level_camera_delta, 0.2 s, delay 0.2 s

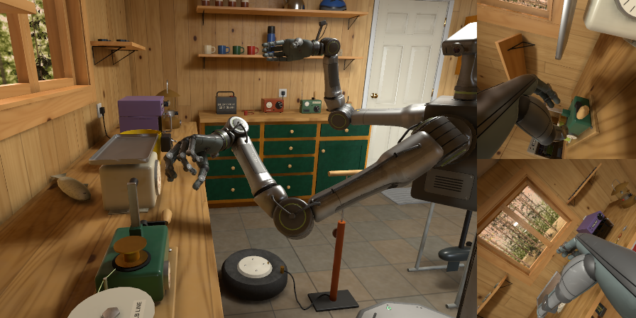R 162 -73 1359, -64 11 -76, -76 0 64, 114, tips 18 -13 147, 25 124 148, 5 125 149, -15 125 145, -33 123 122. L -140 295 796, -11 62 -78, 85 46 25, 51, tips 18 -21 148, 25 -90 149, 5 -90 149, -12 -46 126, -21 -39 86. Camera 1330, 0 28 96, 100 -1 0

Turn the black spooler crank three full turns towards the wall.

R500500500500500500500 L470533490530528496501t500499500i500500500r500500500l500500500
